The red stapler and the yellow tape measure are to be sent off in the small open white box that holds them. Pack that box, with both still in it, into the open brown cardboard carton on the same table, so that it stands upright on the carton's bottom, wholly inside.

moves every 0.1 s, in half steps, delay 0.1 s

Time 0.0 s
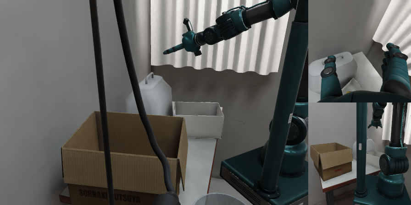C523 R527562569444535575573476565126t500424645i535574647m512574647r488574647l465574647

hold
R506512493499498498500t500503500i500496500m500496500r500496500l500496500
R515528483494496492500t500507500i500493500m500493500r500493500l500493500
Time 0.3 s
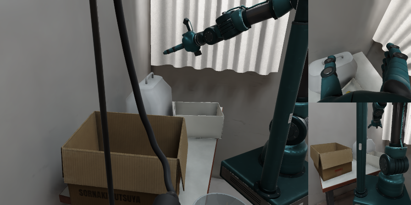C523 R527562569444535575573476565126t500424645i535574647m512574647r488574647l465574647

R525546473489492487500t500510500i500490500m500490500r500490500l500490500
R531560465484490480500t500510500i500490500m500490500r500490500l500490500
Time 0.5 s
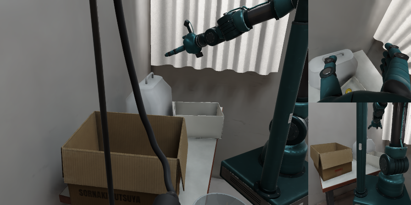C523 R530567566444540573570476567118t500430645i535567647m512567647r488567647l465567647

R536566462482488475500t500509499i500490499m500490499r500490499l500490499
R534564463480486472500t500508499i500489499m500489499r500489499l500489499
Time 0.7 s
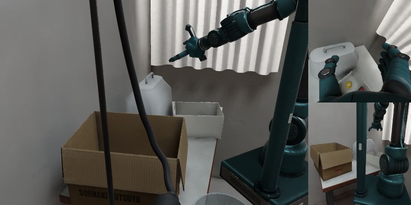C523 R532572563445546569567475570109t500434645i535562647m512562647r488562647l465562647

R531562465481486470500t500507500i500489500m500489500r500489500l500489500
R529558468481486468500t500506499i500489500m500489500r500489500l500489500
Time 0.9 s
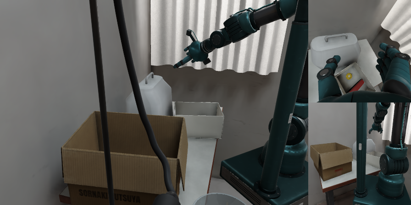C523 R536580559447558562559473576096t500439645i535553646m512553646r488553646l465553646

R529554468482486467500t500507499i500489500m500489500r500489500l500489500
R528554472483486467500t500508499i500488500m500488500r500488500l500488500
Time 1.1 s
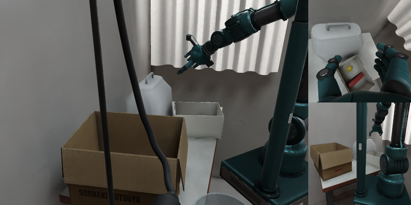C523 R539586556451567556552471580087t500442645i535547647m512547647r488547647l465547647

R526554471483484467500t500509500i500488500m500488500r500488500l500488500
R526554471485484468500t500510500i500488500m500488500r500488500l500488500
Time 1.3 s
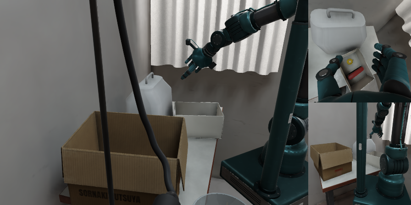C523 R542591553456575550545470584076t500446644i535540647m512540647r488540647l465540647

R526552471488486466500t500511500i500488500m500488500r500488500l500488500
R526556469488486466500t500512500i500488500m500488500r500488500l500488500
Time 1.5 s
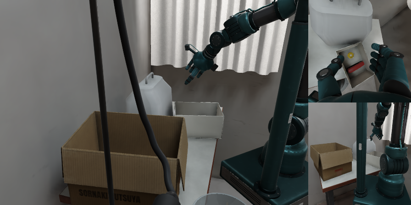C523 R545597550462581544537469588064t500451645i535533647m512533647r488533647l465533647

R528558470488486464500t500511500i500495500m500495500r500495500l500495500
R528560470490486465500t500511500i500495500m500495500r500495500l500495500
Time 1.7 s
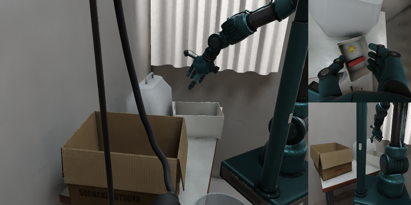C523 R547601547468586541531469590055t500455645i535528647m512528647r488528647l465528647

R531566467492486465500t500511500
R532572463492486465500t500512500
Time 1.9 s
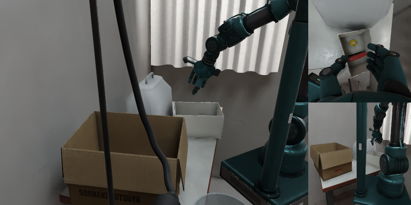C523 R550607544477590537523468592048t500460645i535527647m512527647r488527647l465527647

R534574463494488468500t500502500i500499500m500499500r500499500l500499500
R531570467497490472500t500509498i500496499m500496499r500496499l500496499
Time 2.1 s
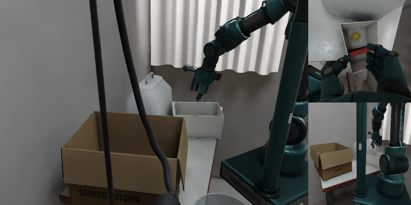C523 R554616540488594533513468594041t500466645i535525647m512525647r488525647l465525647

R530562470499492481500t500502500i500499500m500499500r500499500l500499500
R524550477499496489500t500505500i500501500m500501500r500501500l500501500
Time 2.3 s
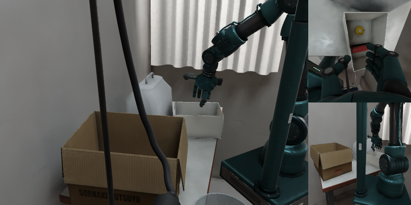C523 R557623537494594532508468594037t500469644i535523646m512523646r488523646l465523646

R516532485t500504499i500500501m500500501r500500501l500500501
Rt500514496i500496499m500496499r500496499l500496499
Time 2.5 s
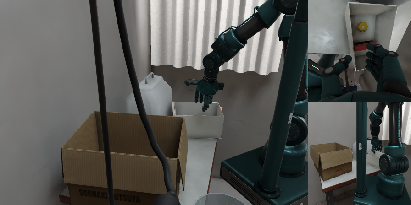C523 R559626535495595532507468595036t500470644i535525646m512525646r488525646l465525646

Rt500501500i500501500m500501500r500501500l500501500
Rt500500501
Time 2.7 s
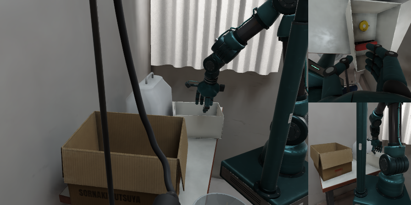C523 R559627535495595532507468595030t500475643i535523646m512523646r488523646l465523646

hold
R500504500t500500501i500499500m500499500r500499500l500499500
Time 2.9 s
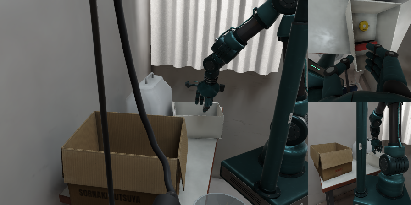C523 R559627535495595532507468595033t500473644i535525646m512525646r488525646l465525646

R502518499t500502500i500499500m500499500r500499500l500499500
R504536499t500508497i500496499m500496499r500496499l500496499
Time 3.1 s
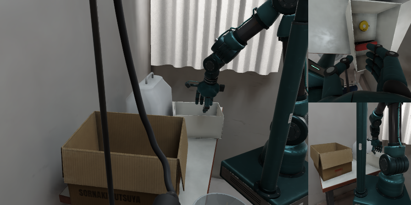C523 R559628535495595532507468595032t500473644i535524646m512524646r488524646l465524646

R504554499t500503500i500498500m500498500r500498500l500498500
R504566499t500505499
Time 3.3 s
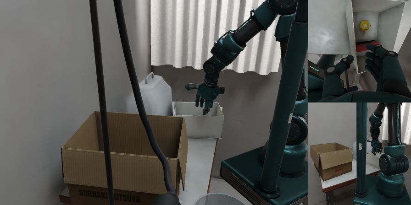C523 R560633535495595532507468595027t500477643i535522646m512522646r488522646l465522646

R502572500t500513496i500495499m500495499r500495499l500495499
R502572500t500501501i500498500m500498500r500498500l500498500
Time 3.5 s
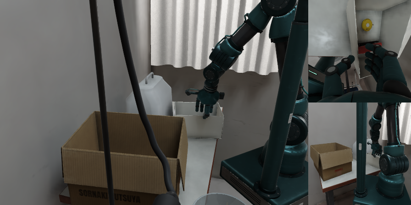C523 R560638535495595532507469595026t500478643i535522646m512522646r488522646l465522646

R500564500t500502502i500496501m500496501r500496501l500496501
R502554499t500499502i500497501m500497501r500497501l500497501
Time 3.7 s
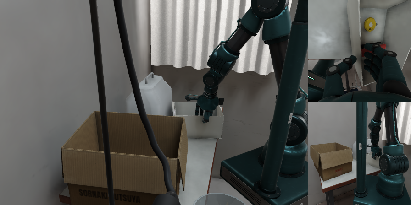C523 R560645535495595532507469595019t500482642i535520646m512520646r488520646l465520646

R500538500t500499501i500499500m500499500r500499500l500499500
R500526500t500512495i500495498m500495498r500495498l500495498
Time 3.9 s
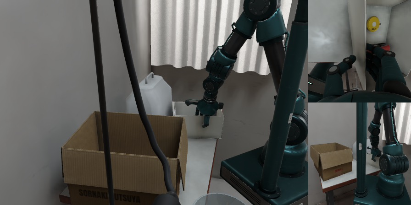C523 R560651535495595532507469595019t500481644i535518647m512518647r488518647l465518647

R500514500t500501500i500498500m500498500r500498500l500498500
Rt500507498i500497500m500497500r500497500l500497500
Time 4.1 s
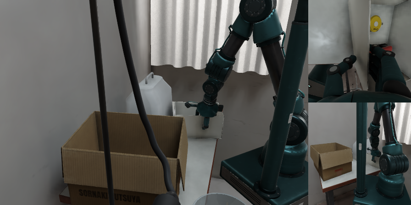C523 R560653535495595532507469595012t500485642i535516646m512516646r488516646l465516646

Rt500511496i500495499m500495499r500495499l500495499
Rt500498502i500500501m500500501r500500501l500500501
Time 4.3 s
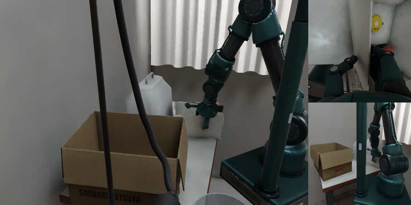C523 R560653535495595532507468595011t500486643i535515646m512515646r488515646l465515646

Rt500499503i500497501m500497501r500497501l500497501
Rt500494503i500497501m500497501r500497501l500497501
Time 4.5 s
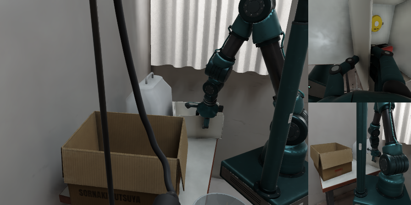C523 R560653534495595532507468595009t500487643i535514647m512514647r488514647l465514647

Ri500495500m500495500r500495500l500495500
Ri500494500m500494500r500494500l500494500
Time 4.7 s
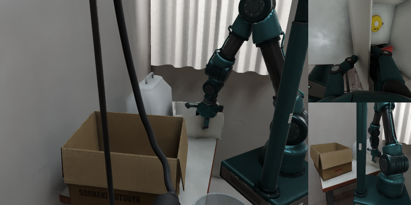C523 R560653535495595532507468595008t500485644i535511647m512511647r488511647l465511647

Ri500495500m500495500r500495500l500495500
Ri500495500m500495500r500495500l500495500
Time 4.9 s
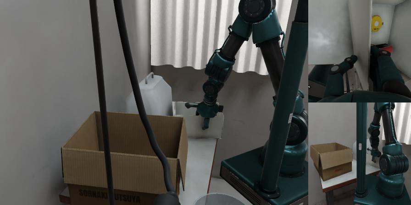C523 R560653535495595532507468595006t500484644i535508647m512508647r488508647l465508647

Rt500508498i500497499m500497499r500497499l500497499
R500500500500498500500t500519492i500494497m500494497r500494497l500493497
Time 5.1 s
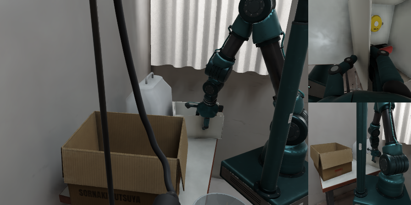C523 R560653535495595532507468595005t500484644i535507647m512507647r488507647l465507647

Rt500529484i500490494m500490494r500490494l500490494
Rt500529482i500489494m500489494r500489494l500489494
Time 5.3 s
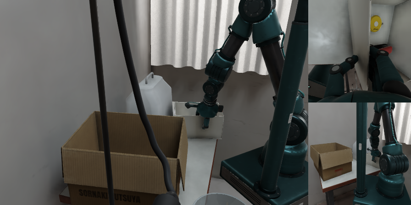C523 R560653535495595532506468595000t500489643i535505646m512505646r488505646l465505646

R500500500t500528483i500487494m500487494r500488494l500488494
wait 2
R500496500
R502484499
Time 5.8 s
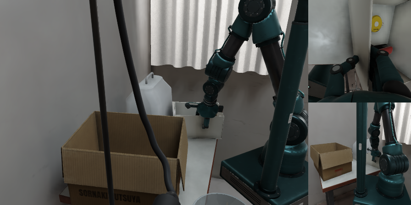C523 R560653535495595532506469595000t500490642i535505646m512505646r488505646l465505646

R505468497
R509446496
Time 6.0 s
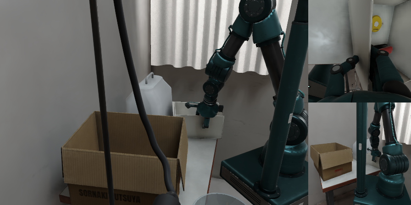C523 R561651534495595532506469595000t500490642i535505646m512505646r488505646l465505646

R514426495
R516404494
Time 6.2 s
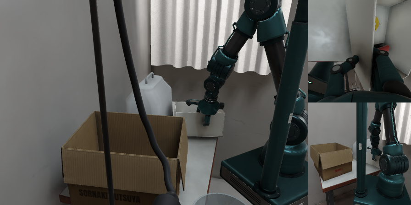C523 R561647534495595532506469595000t500490642i535505646m512505646r488505646l465505646

R516392492
R515384489502500500500
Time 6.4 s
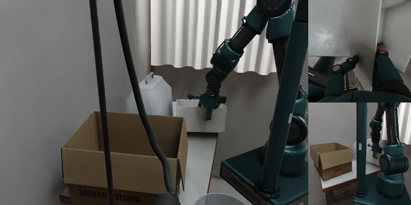C523 R563636533495595531506469595000t500490642i535506647m512506646r488505646l465505646

R513382489502498500500t500526484i500485492m500486493r500487494
R509382488502494500500
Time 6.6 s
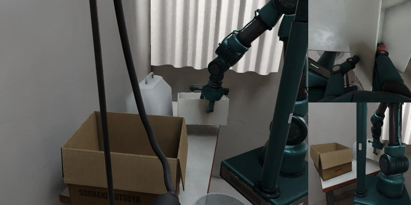C523 R565625532494595531506469595000t500490642i535506647m512506646r488505646l465505646

R505384487502488499500
R500390485502486499500
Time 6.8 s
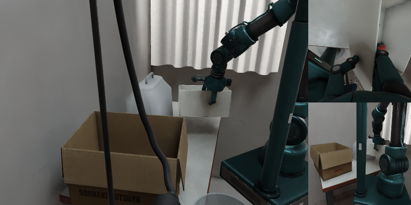C523 R566614531493595531504469595000t500490642i535506647m512505646r488505646l465505646

R497398487502486500500
R493416488502486500500
